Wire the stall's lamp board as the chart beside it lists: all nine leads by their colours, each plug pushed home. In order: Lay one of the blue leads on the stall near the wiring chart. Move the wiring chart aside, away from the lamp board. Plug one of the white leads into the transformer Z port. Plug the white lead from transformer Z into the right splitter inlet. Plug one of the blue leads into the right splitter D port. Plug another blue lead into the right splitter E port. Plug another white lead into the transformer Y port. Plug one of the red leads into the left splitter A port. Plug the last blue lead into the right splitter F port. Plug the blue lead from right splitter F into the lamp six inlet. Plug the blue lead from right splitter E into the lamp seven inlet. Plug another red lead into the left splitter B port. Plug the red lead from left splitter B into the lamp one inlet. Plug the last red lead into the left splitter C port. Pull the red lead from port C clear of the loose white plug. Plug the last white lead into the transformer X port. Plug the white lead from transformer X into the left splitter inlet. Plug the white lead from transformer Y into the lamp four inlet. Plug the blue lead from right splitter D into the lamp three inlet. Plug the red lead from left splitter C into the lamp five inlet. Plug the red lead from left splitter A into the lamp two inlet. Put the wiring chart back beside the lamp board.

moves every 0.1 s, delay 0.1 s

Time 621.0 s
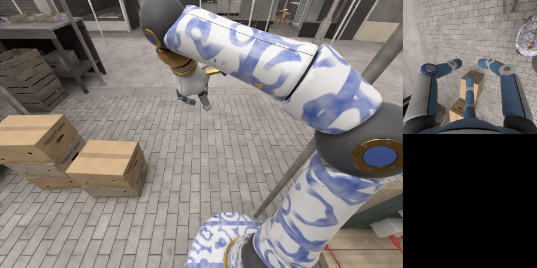C546 R500567353525587544457550425035t500475646i522513646m478513646e551535283 E500546

B552503500
B551503500
B551504500
B550504500
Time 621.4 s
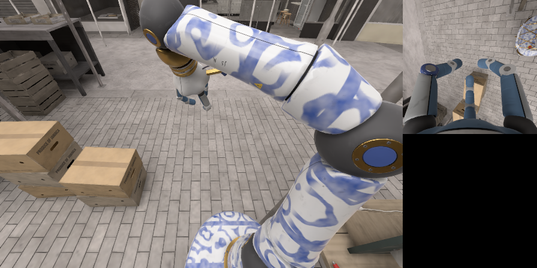C546 R500567353525587544457550425035t500475646i522513646m478513646e551535283 E500546

B550503500
B549503500
B547503500
B546503500
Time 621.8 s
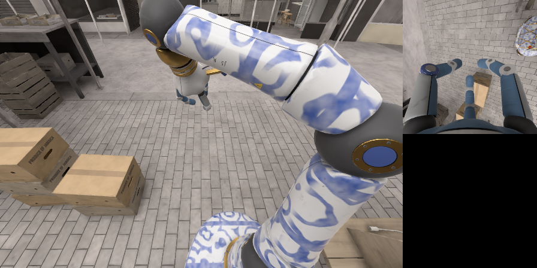C546 R500567353525587544457550425035t500475646i522513646m478513646e551535280 E500546

B545503500
B544503500
B543503500
B542503500
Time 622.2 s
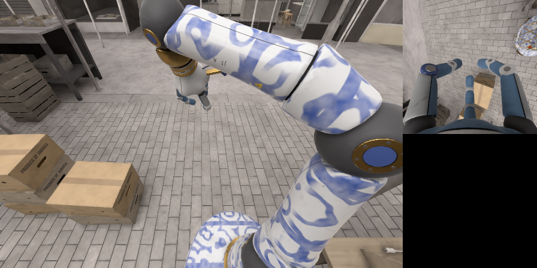C546 R500567353525587544457550425035t500475646i522513646m478513646e551535281 E500546

B540503500
B539503500
B538502500
B536502500
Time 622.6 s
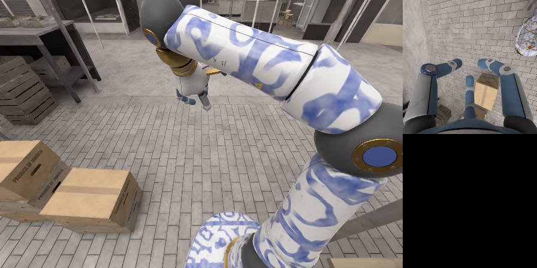C546 R500567353525587544457550425035t500475646i522513646m478513646e551535283 E500546

B534502500
B532503500
B531502500
B530502500
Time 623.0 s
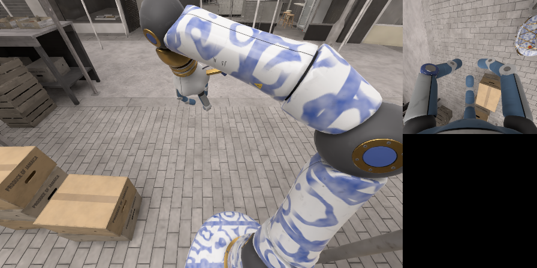C546 R500567353525587544457550425035t500475646i522513646m478513646e551535283 E500546

B528502500
B525502500
B524501500
B522501500
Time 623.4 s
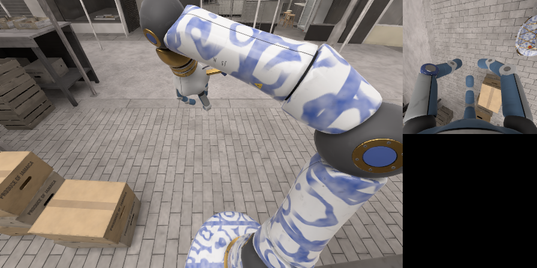C546 R500567353525587544457550425035t500475646i522513646m478513646e551535282 E500546

B520502500
B518502500
B516501500
B514500500
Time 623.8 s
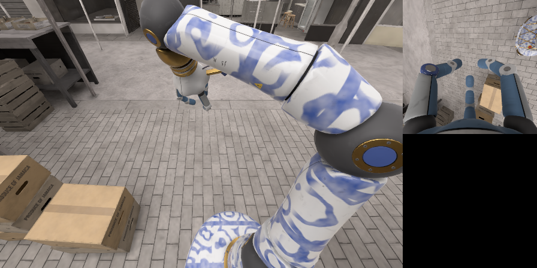C546 R500567353525587544457550425035t500475646i522513646m478513646e551535282 E500546

B512501500
B511501500
B509501500
B506500500
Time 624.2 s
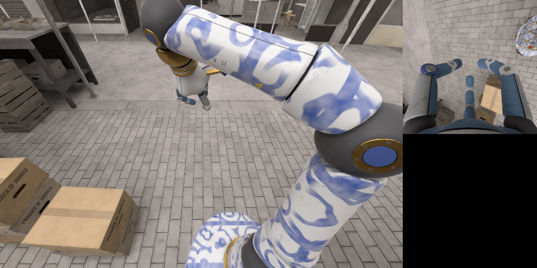C546 R500567353525587543457550425035t500475646i522513646m478513646e551535282 E500546

B504500500
hold
B502500498
B504501493
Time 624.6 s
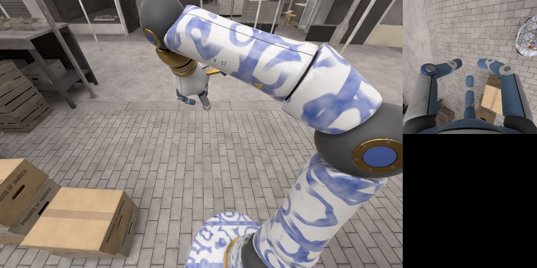C546 R500567353525587544457550425035t500475646i522513646m478513646e551535283 E500546

B509502486
B513502479
B518502472
B522503465
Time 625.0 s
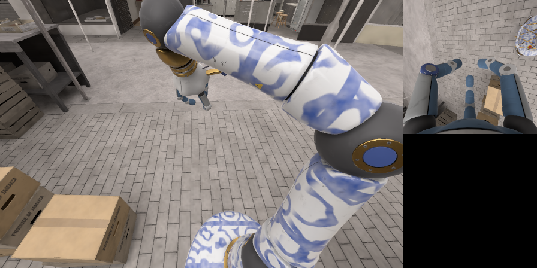C546 R500567353525587544457550425035t500475646i522513646m478513646e551535283 E500546

B526504459
B530504453
B533504448
B537504443
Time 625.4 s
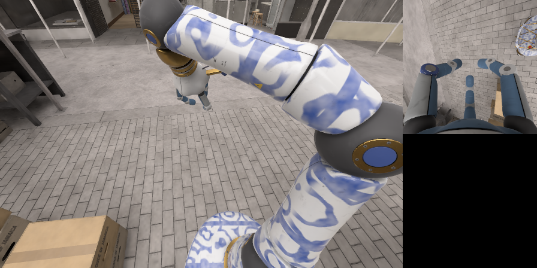C546 R500567353525587544457550425035t500475646i522513646m478513646e551535281 E500546

B540505438
B543505434
B545505430
B547504427
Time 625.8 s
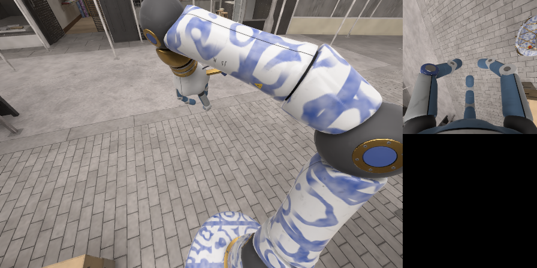C546 R500567353525587544457550425035t500475646i522513646m478513646e551535283 E500546

B549505424
B550505422
B551505420
B552505420
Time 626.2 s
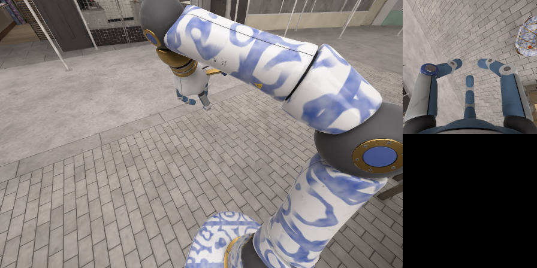C546 R500567353525587544457550425035t500475646i522513646m478513646e551535283 E500546

B552505420
B551505421
B550505422
B549505423
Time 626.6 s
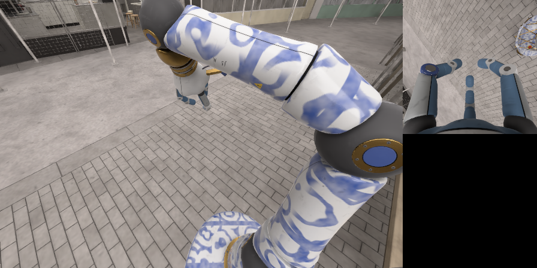C546 R500567353525587544457550425035t500475646i522513646m478513646e550535281 E500546

B548505425
B547505428
B544504432
B541504436
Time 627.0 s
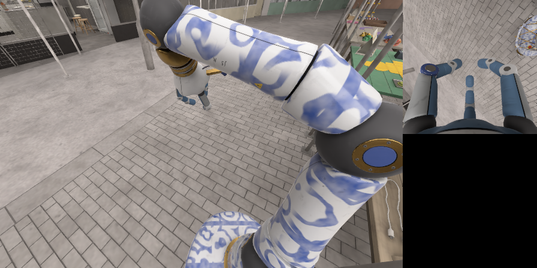C546 R500567353525587543457550425035t500475646i522513646m478513646e551535283 E500546

B538504441
B535505445
B532504451
B528504457
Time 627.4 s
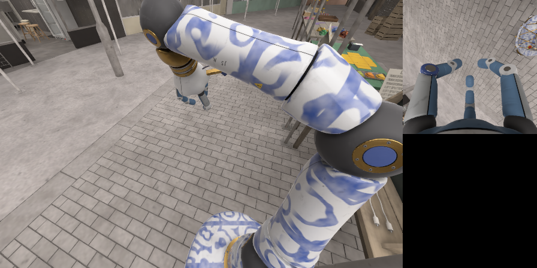C546 R500567353525587543457550425035t500475646i522513646m478513646e551535283 E500546

B524503463
B520503469
B516502476
B511502482
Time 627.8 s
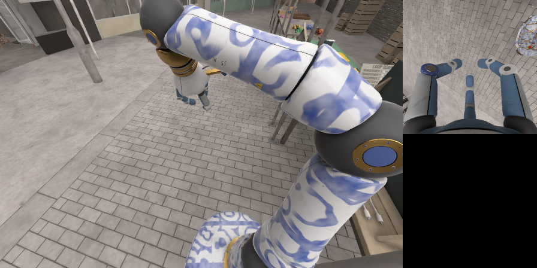C546 R500567353525587543457550425035t500475646i522513646m478513646e551535283 E500546

B506501489
hold
B503502495
B507504488
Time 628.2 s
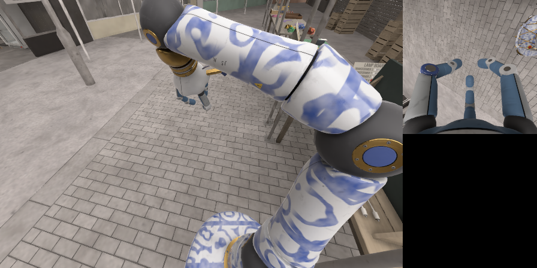C546 R500567353525587544457550425035t500475646i522513646m478513646e551535283 E500546

B511507479
B515509471
B519512463
B523514455
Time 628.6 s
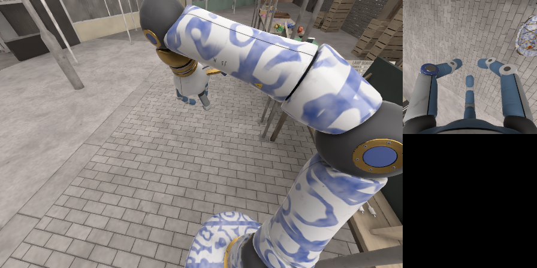C546 R500567353525587544457550425035t500475646i522513646m478513646e551535283 E500546

B527516448
B531518441
B534520435
B537521430
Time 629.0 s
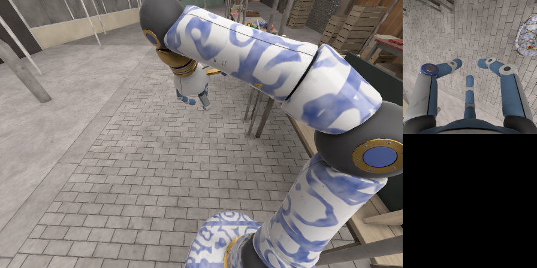C546 R500567353525587544457550425035t500475646i522513646m478513646e551535283 E500546

B540523426
B542524421
B544524418
B545525416
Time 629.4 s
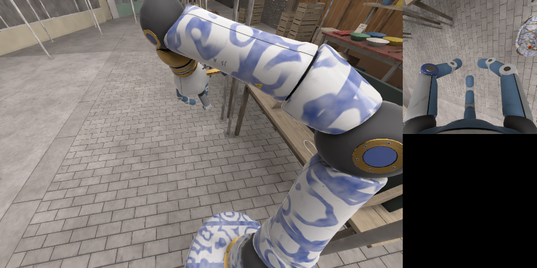C546 R500567353525587544457550425035t500475646i522513646m478513646e551535283 E500546

B546526414
B547526413
B547525413
B546525414
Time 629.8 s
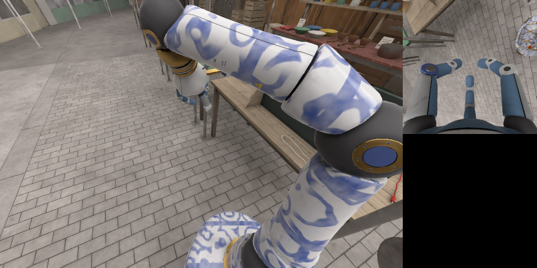C546 R500567353525587544457550425035t500475646i522513646m478513646e551535283 E500546

B545525415
B544525418
B542524421
B540522425
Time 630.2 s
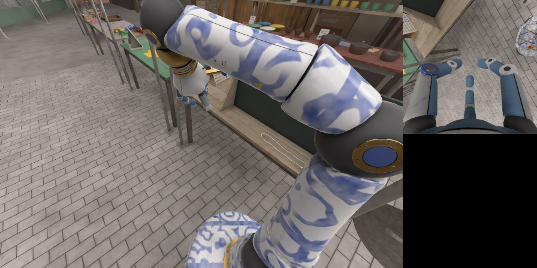C546 R500567353525587543457550425035t500475646i522513646m478513646e551535283 E500546

B537521430
B534520436
B531518442
B527516449
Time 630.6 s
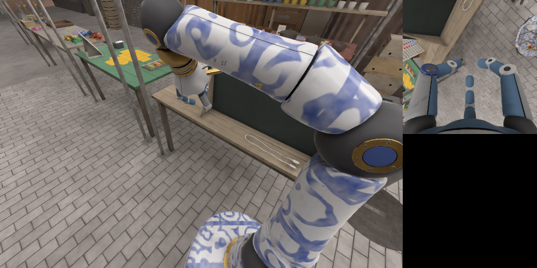C546 R500567353525587544457550425035t500475646i522513646m478513646e551535283 E500546

B523514455
B519512463
B515509471
B511506479
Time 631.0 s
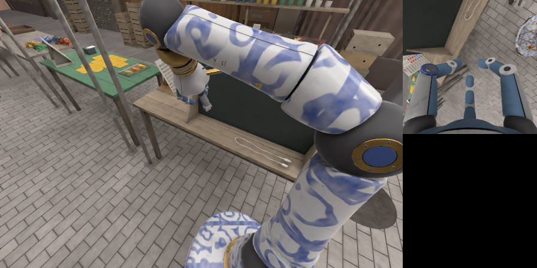C546 R500567353525587543457550425035t500475646i522513646m478513646e551535282 E500546

B507504487
B503503494
B504505490
B509511477
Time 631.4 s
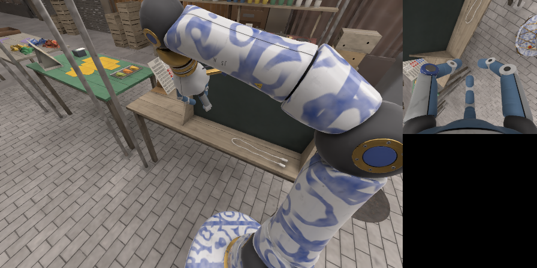C545 R500567353525586544457550425035t500475646i522513646m478513646e551535283 E500546

B515519462
B520525448
B524530437
B527533430
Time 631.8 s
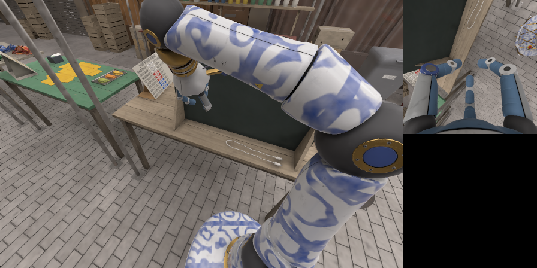C546 R500567353525587544457550425035t500475646i522513646m478513646e552535282 E500546

B530535425
B531536424
B529535426
B526532432
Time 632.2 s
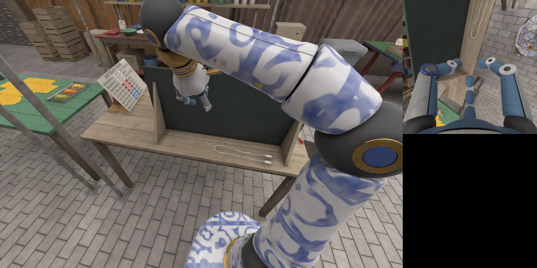C546 R500567353525587543457550425035t500475646i522513646m478513646e551535283 E500546

B523528441
B519523453
B513517467
B506509482
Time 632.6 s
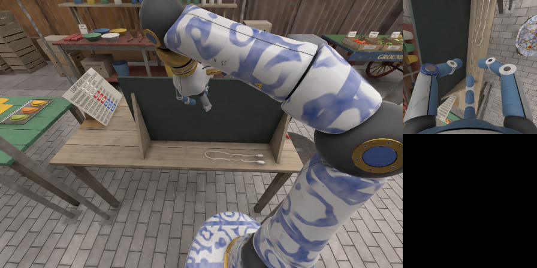C546 R500567353525587543457550425035t500475646i522513646m478513646e551535283 E500546

hold
hold
hold
hold
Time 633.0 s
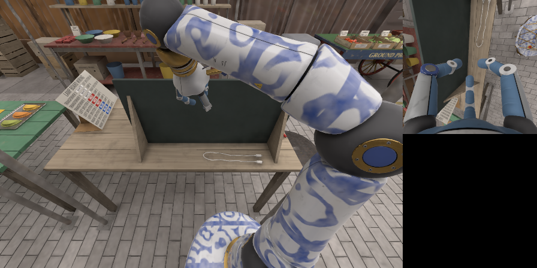C546 R500567353525587544457550425035t500475646i522513646m478513646e551535283 E500546

hold
hold
R502501502500501500500
R509506509500505501500e504502506
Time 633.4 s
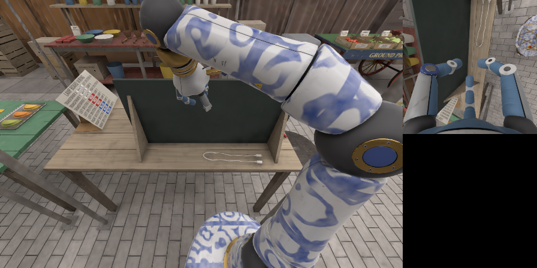C546 R501567353525587543456550425035t500475646i522513646m478513646e551535283 E500546

R522514521500512503500e510506515
R537527535500519504500e516512524
R550543546500526503500e519518534
R558561550499532501500e520524542
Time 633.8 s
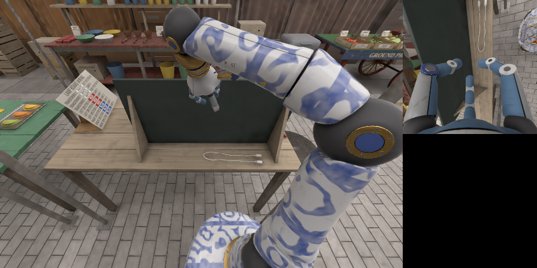C546 R515578366531588536437548439035t500475646i522513646m478513646e557540293 E500546

R563580550499535498500e520531549
R564597544499535494500e517539552
R561611533499533489500e512546553
R556616519500530484500e506550551
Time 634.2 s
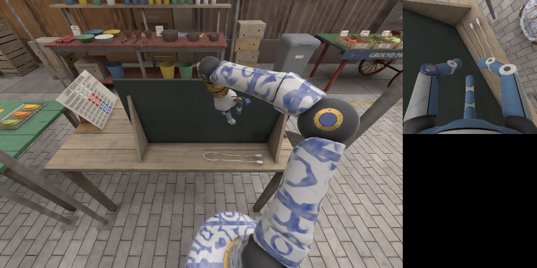C546 R541616383551585514419553475035t500475646i522513646m478513646e564556314 E500546

R550615506501524481500e500552547
R544606495502518480500e495551540
R537592488503512480500e492548533
R529574485503507482500
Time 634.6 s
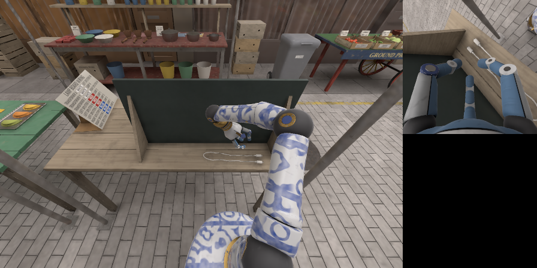C546 R561659382574567498433574498035t500475646i522513646m478513646e562577331 E500546

R522554485503503486500
R515534489502501491500
R507516494501500496500
R502505498
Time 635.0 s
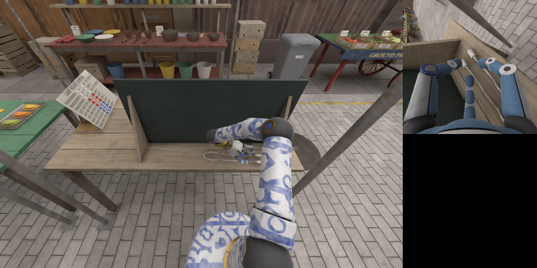C546 R568675378583556497444583502035t500475646i522513646m478513646e560587337 E500546

hold
hold
R514506500500501500500
R529513501
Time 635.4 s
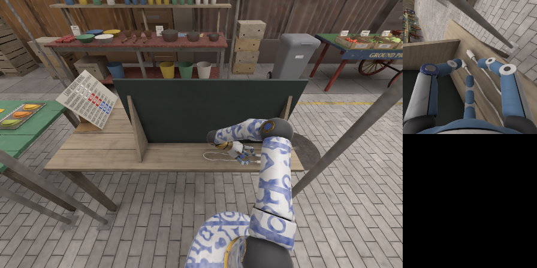C546 R570676378583556497444583502035t500475646i522513646m478513646e561588337 E500546

R537516502500502500500
R534514502501502500500
R521509501
hold
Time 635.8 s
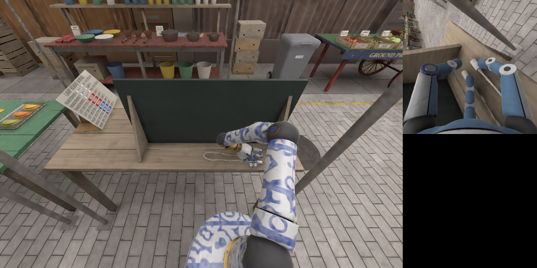C546 R583682379583556495444583504035t500475646i522513646m478513646e566591336 E500546

R501500500
hold
hold
hold
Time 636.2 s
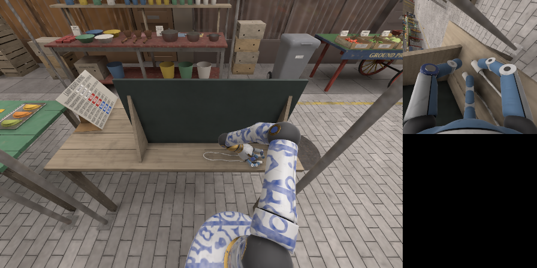C546 R583682379583556495444583504035t500475646i522513646m478513646e567590335 E500546

R503505500500501500500
R506511500
R505514500
R502512500
R500511500
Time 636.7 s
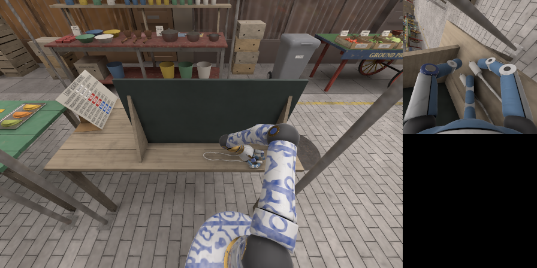C546 R585686379583556494444583504035t500475646i522513646m478513646e567594337 E500546

R500511500
R501509500t500502500i498503501m502503501
R502507500t500505500i496504502m504504502
Rm504505502
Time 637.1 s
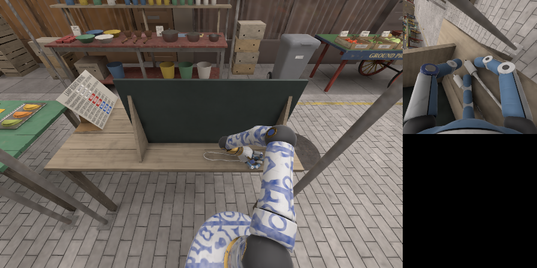C546 R585688379583556494444583505029t500477646i521504645m479505645e567595337 E500546

Rt500505500i495505502m504505502
Rt500505500i494505501m505505501
Ri494505501m505505501
Rt500505500i494504501m505504501
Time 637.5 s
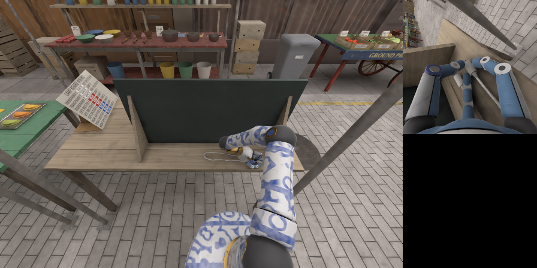C546 R585688379583556495444583504019t500482646i517502645m482503645e567596337 E500546

Rt500505500i495504501m505505501
Rt500499500i499506501m505504501
Rt500499500m502505502
Rt500504498i494504499m504504499
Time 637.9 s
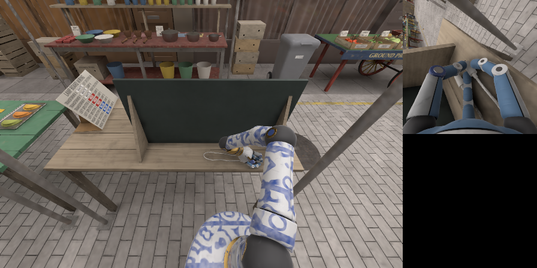C546 R585689379583556495444583505015t500484647i515502646m485502645e566596337 E500546

Rm504504499
R501502500
R501496500
R501487500i495503499
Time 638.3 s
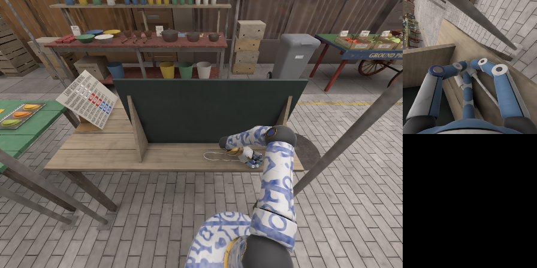C546 R585688379583556494444583504013t500486646i514504646m486504646e567595337 E500546

R500473500e505483493
R500463500
R501459500
R500459501
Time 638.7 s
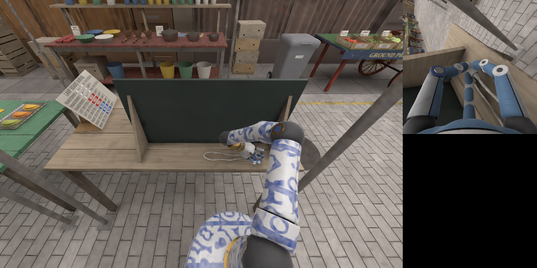C546 R585675379583556495444583504012t500488645i514505646m485506646e568585333 E500546

R500459501
R500462500
R500476500
R501491500
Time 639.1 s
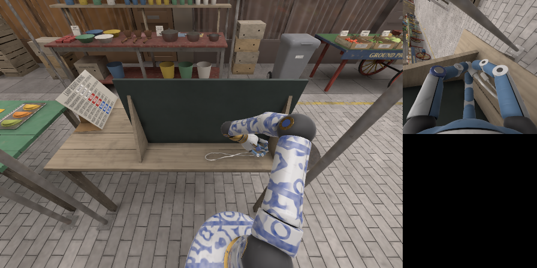C546 R585660379583556495444583504012t500488645i514505646m485506646e568576328 E500546

hold
R500500500
R499497500t500501500i494499498m505499498
R496481499500498497500m506499498
